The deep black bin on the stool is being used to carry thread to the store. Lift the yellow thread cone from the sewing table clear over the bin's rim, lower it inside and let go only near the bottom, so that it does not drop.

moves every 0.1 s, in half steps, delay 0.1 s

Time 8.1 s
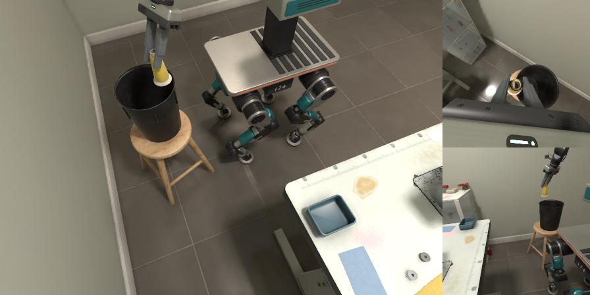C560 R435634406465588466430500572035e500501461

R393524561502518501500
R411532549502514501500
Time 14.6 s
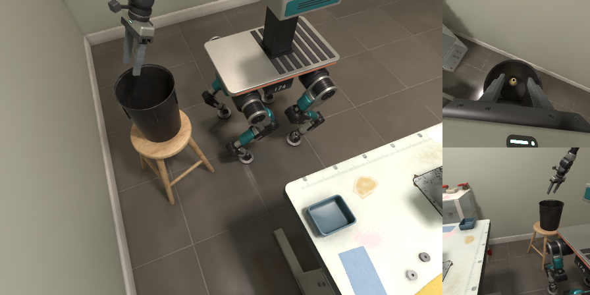C560 R414654421461587471439500580065e473519480

hold
hold
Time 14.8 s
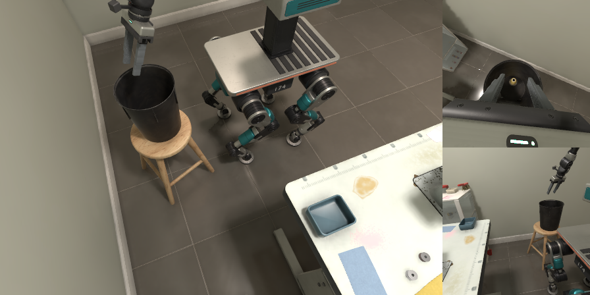C560 R414654421461587471439500580065e473519480

hold
hold
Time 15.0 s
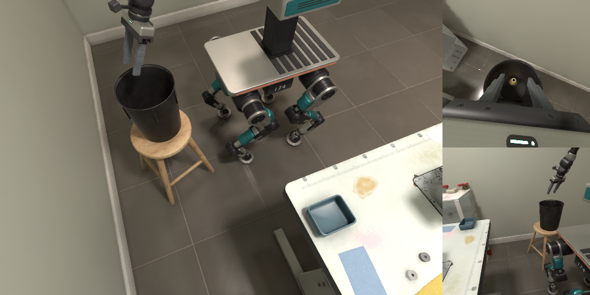C560 R414654421461587471439500580065e473519480

hold
hold
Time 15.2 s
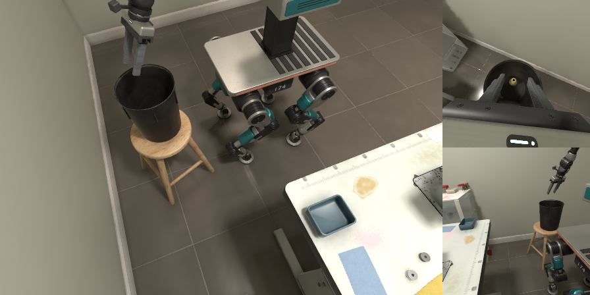C560 R414654421461587471439500580065e473519480

done
